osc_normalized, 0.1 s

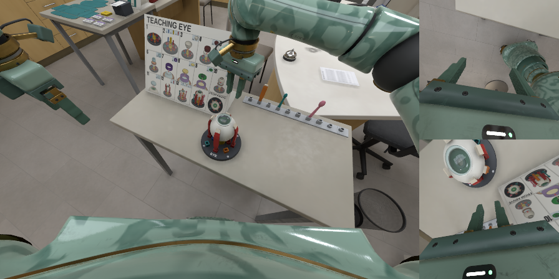R 528 -62 172, -2 1 -100, 62 78 -1, 25. L 383 360 220, -1 0 -100, -42 -91 1, 96. Base. Camera 159 3 478, 52 2 -86, 4 -100 0

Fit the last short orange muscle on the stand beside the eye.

[0.044, -0.054, -0.010, 0.001, 0.001, -0.286, 0.47, 0.000, 0.000, 0.000, 0.000, 0.000, 0.000, -0.75, 0.000, 0.000, 0.000]
